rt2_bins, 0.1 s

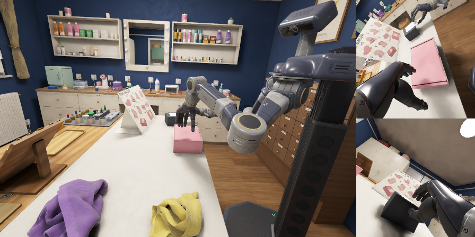R 681 -193 879, 69 57 -46, 35 29 89, 30, tips 15 24 124, 21 69 125, 4 69 125, -12 70 122, -27 72 109. L 470 224 951, -10 9 -99, -73 67 14, 90, tips 15 6 124, 21 -99 125, 4 -99 125, -12 -100 122, -28 -99 105. Base. Camera 192 953 1251, 40 -86 -32, -90 -43 5

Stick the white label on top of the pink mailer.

0 128 128 128 128 128 128 198 128 128 128 128 128 128 128 128 128 128 128 128 128 128 128 128 128 128 128 128 128 15 128 128 128 128 128 128 128 128 128 128 128 128 128 128 128 128 128 128
